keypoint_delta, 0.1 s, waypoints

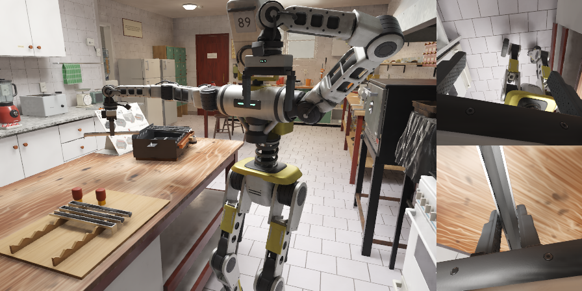R -538 329 1435, -4 100 -2, 37 0 -93, 22. L 124 100 750, 0 100 0, -78 0 63, 110. Base. Camera 527, 0 27 96, 100 1 0

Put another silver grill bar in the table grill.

R500499497507500480491500520 L501501498499499501499499501 B499500492
